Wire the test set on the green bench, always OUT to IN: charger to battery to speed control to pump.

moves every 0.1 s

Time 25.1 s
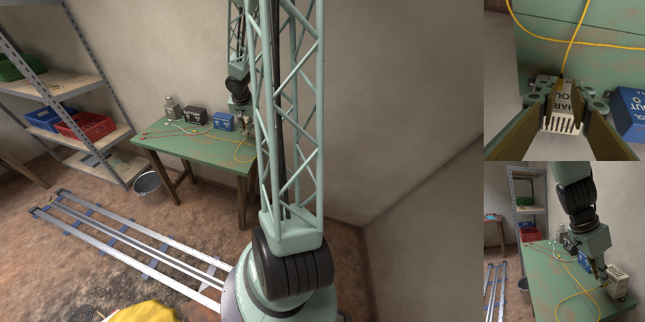C544 R506634458512592538405500532024e509461358

R469487505499485500500
R465492508500483500500
R464495508501481501500
R466497509500481501500
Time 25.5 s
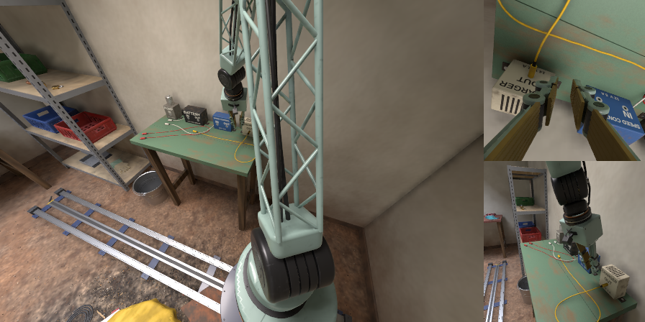C544 R493630461504592539400501508024e506460356

R467499508500482501500
R468501507500483501500
R469501507501484501500
R470501507500484502500
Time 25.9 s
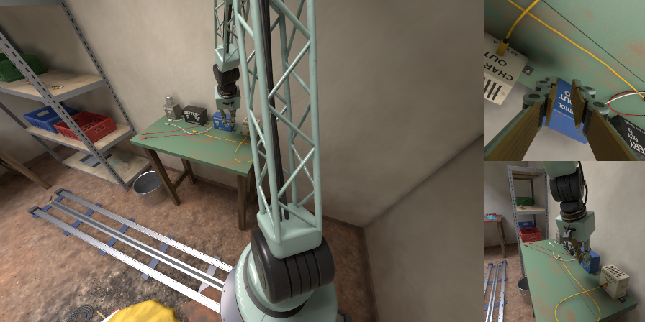C544 R479630464495592539401501483024e503461358

R469500506500484502500
R468500507500483502500
R465501507501482501500
R465500509501481501500
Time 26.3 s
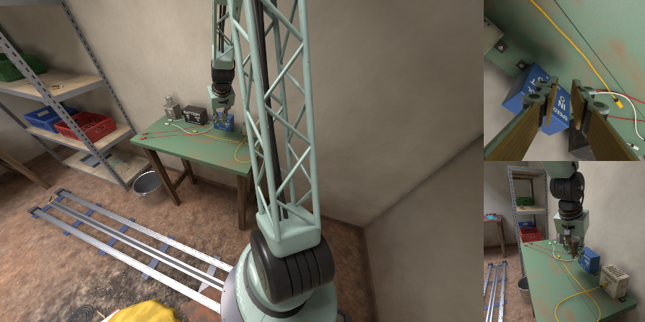C544 R466630467485592536408501460024e500464361

R463500509500481501500
R463499509500480502500
R463500509500480502500
R463500509500480502500
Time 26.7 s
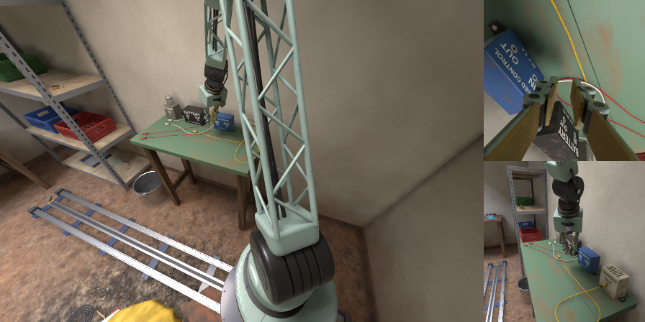C544 R450630471476592530423501436024e496468366

R463500509500481502500
R464502508501481502500
R465504508501481502500
R465506508500481501500
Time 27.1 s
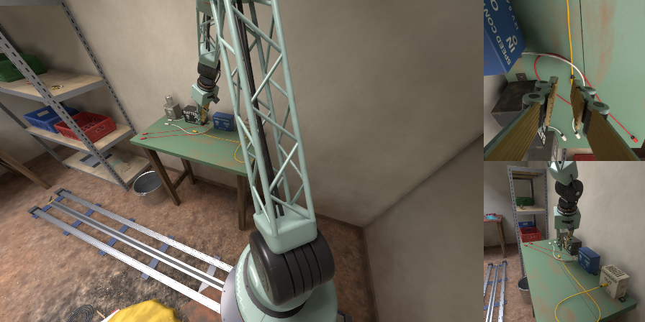C544 R435630474468592523444500417024e491474373

R470506508500484501500
R478505506501488502500
R488502503501493502500
R495501502
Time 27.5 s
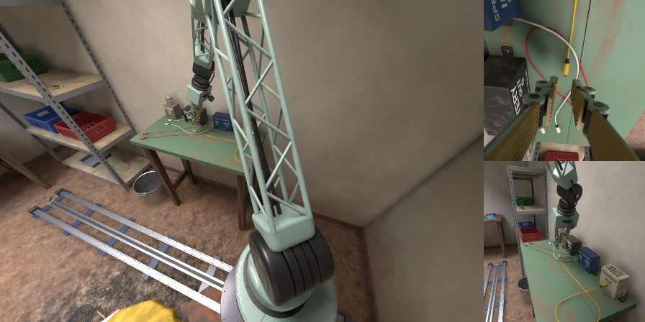C544 R425632477464592516460500408024e487479378

R499501500500499501500
hold
R500500500
hold
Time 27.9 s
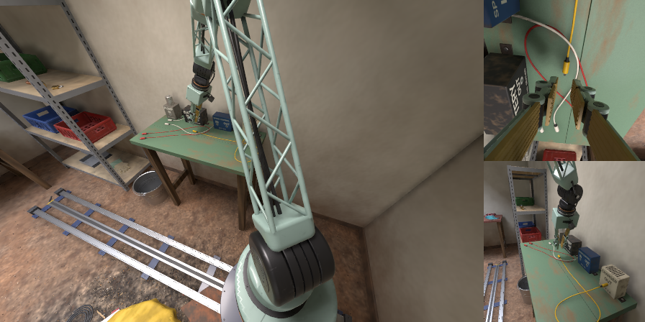C544 R424632477463592516461500408024e487479378

hold
hold
R500502500500500500494
R500506500
R500517500
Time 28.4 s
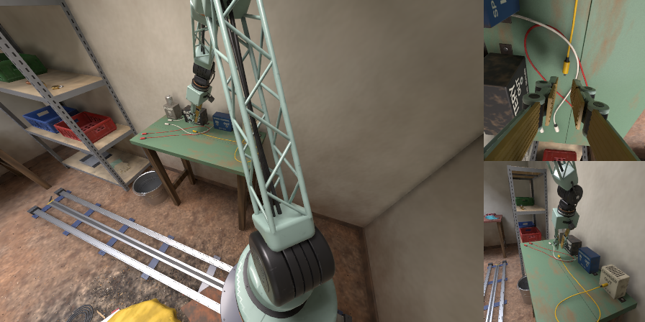C544 R424633477463592516460500408024e487480379

R501527500
R501533501
R501531500
R500524500501501500500
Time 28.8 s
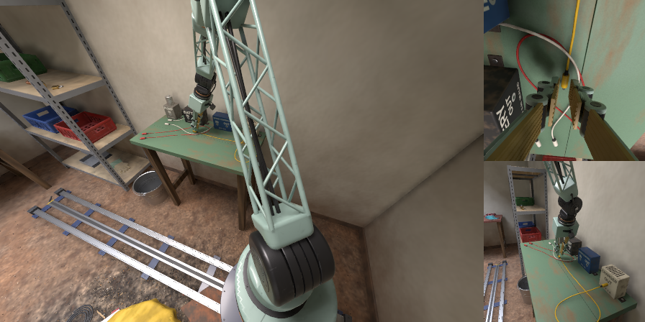C544 R425646477463592516461500408018e485486385

R500516500
R500508500
hold
hold
